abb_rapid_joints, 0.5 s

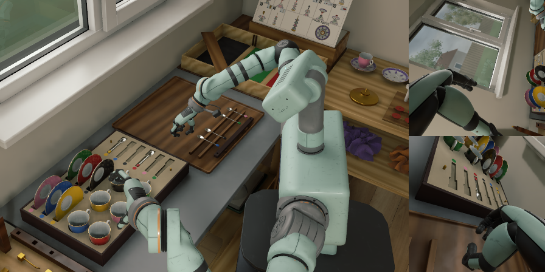R joints 21 97 -34 113 100 -32 1, 444 -385 66, 0 0 -100, 86 51 -1, 11, tips 14 23 91, 14 56 92, 5 36 62. L joints 33 85 22 109 137 -72 -16, 471 310 451, 59 -26 -77, -30 81 -50, 81, tips 13 10 103, 18 -89 104, 3 -90 105. Torso joints 195. Camera 241 1026 1259, 7 -77 -64, -99 -15 7
T_ROB_R: MoveAbsJ [20.5,96.9,-33.9,112.9,99.7,-32.3,0.8], vmax, fine, tool0;
T_ROB_R: g_MoveTo 10.6;
T_ROB_R: Set_thumb [13.9,22.8,90.6];
T_ROB_R: Set_index [14.4,55.7,91.8];
T_ROB_R: Set_middle [5.4,36.3,61.9];
T_ROB_L: MoveAbsJ [33.2,85.2,22.4,108.6,137.3,-72.3,-16.1], vmax, fine, tool0;
T_ROB_L: g_MoveTo 80.6;
T_ROB_L: Set_thumb [12.7,10.4,103.3];
T_ROB_L: Set_index [17.8,-89.1,104.2];
T_ROB_L: Set_middle [3.4,-89.6,105.2];
Set_torso [195.4];

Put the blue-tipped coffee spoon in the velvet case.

T_ROB_R: MoveAbsJ [5.6,96.0,-20.2,100.1,145.9,-53.1,-60.2], vmax, fine, tool0;
T_ROB_R: g_MoveTo 11.0;
T_ROB_R: Set_thumb [13.9,22.5,90.8];
T_ROB_R: Set_index [14.4,56.0,91.9];
T_ROB_R: Set_middle [5.4,36.3,62.1];
T_ROB_L: Set_thumb [12.7,10.3,103.3];
T_ROB_L: Set_index [17.8,-89.0,104.3];
T_ROB_L: Set_middle [3.4,-89.5,105.3];
